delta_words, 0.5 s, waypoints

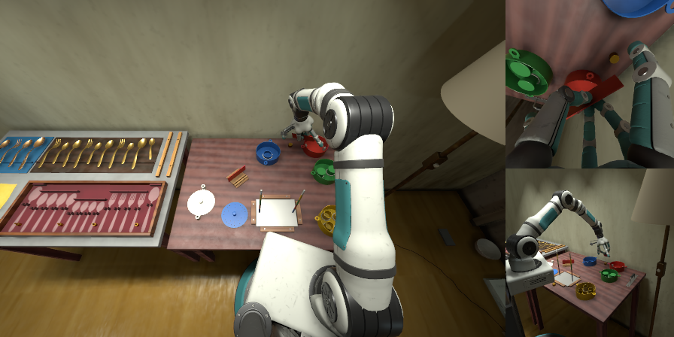R 253 711 652, 28 95 12, 39 -23 89, 3, tips 0 -8 143, 89 -29 145, 6 8 146, -7 8 145, -100 -32 140. Base. Camera 847, 0 84 54, 100 0 0

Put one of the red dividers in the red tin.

R right 87 down 10 away 5 tipnear 10 ccw 30 tipleft 12 close 3t500502499i500500500m496496497r504496497l500500500 B500500500
